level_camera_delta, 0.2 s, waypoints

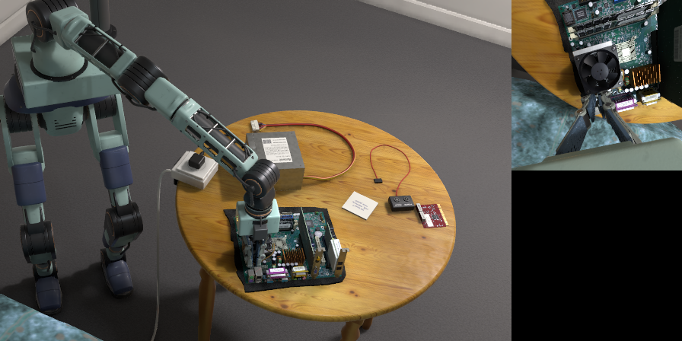R 122 1502 1231, 3 100 0, 99 -3 16, 8. Camera 1548, 6 70 72, 100 -8 0

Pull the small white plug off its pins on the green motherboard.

R499502500500500499492
